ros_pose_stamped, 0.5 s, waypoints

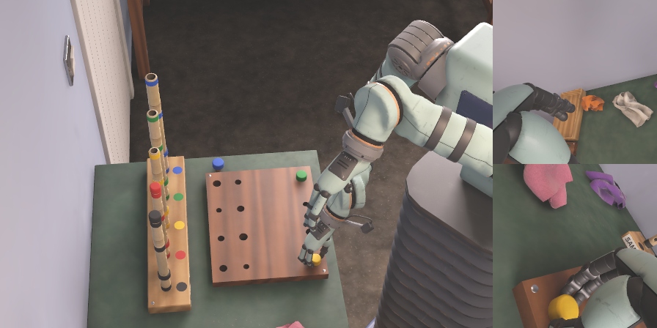R 286 -251 13, 0 0 -100, 98 -21 0, 22, tips 13 20 105, 20 54 106, 5 54 106. L 503 -79 596, 0 0 -100, -100 0 0, 81, tips 13 10 103, 18 -89 104, 3 -90 105. Base. Camera 1174 381 1668, -46 -45 -77, -69 73 -1
right_pose: {position: {x: 0.2865, y: -0.2514, z: 0.0127}, orientation: {x: -0.776, y: -0.630, z: -0.001, w: 0.001}}
right_gripper: {position: 0.0216}
right_thumb: {thumb_x: 0.0128, thumb_y: 0.0196, thumb_z: 0.1047}
right_index: {index_x: 0.0202, index_y: 0.0539, index_z: 0.1057}
right_middle: {middle_x: 0.0054, middle_y: 0.0536, middle_z: 0.1056}
left_pose: {position: {x: 0.5034, y: -0.0787, z: 0.5960}, orientation: {x: -0.708, y: 0.706, z: 0.000, w: 0.000}}
left_gripper: {position: 0.0806}
left_thumb: {thumb_x: 0.0127, thumb_y: 0.0103, thumb_z: 0.1033}
left_index: {index_x: 0.0178, index_y: -0.0890, index_z: 0.1043}
left_middle: {middle_x: 0.0034, middle_y: -0.0895, middle_z: 0.1052}
base: {forward: 0.0000, left: 0.0000, turn_left: 0.000}

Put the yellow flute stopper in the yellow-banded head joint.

right_pose: {position: {x: 0.3073, y: -0.2903, z: 0.0858}, orientation: {x: -0.776, y: -0.630, z: -0.001, w: 0.002}}
right_gripper: {position: 0.0042}
right_thumb: {thumb_x: 0.0138, thumb_y: 0.0362, thumb_z: 0.1005}
right_index: {index_x: 0.0191, index_y: 0.0457, index_z: 0.1036}
right_middle: {middle_x: 0.0054, middle_y: 0.0489, middle_z: 0.1031}
left_pose: {position: {x: 0.5032, y: -0.0788, z: 0.5963}, orientation: {x: -0.708, y: 0.706, z: 0.001, w: 0.000}}
base: {forward: 0.0001, left: -0.0001, turn_left: 0.000}
